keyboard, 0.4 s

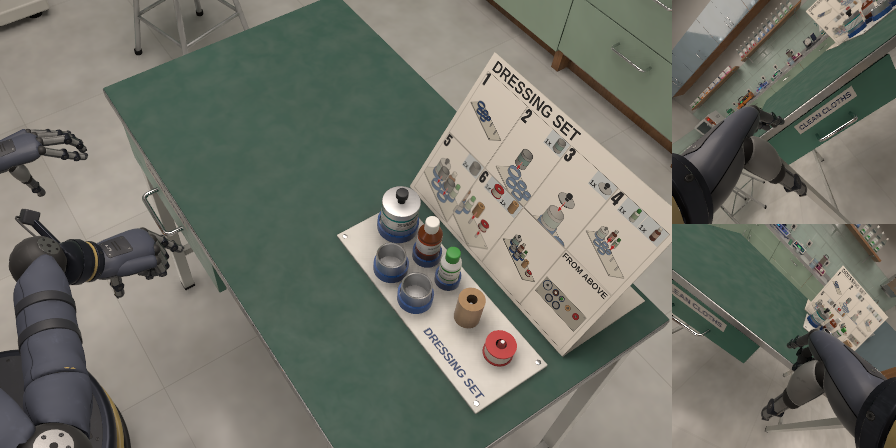R -310 992 613, 14 98 11, 77 -18 61, 72, tips 15 -12 123, 15 106 124, 7 43 74, -10 41 66, -21 39 60. L -535 1059 875, 43 87 25, -75 50 -43, 96, tips 15 12 123, 21 -102 125, 4 -106 125, -12 -107 122, -28 -105 102. Base. Camera 1895, 0 82 58, 100 0 0

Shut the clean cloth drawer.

R> x1 L> a26 r16 w11 k1 e1 j1
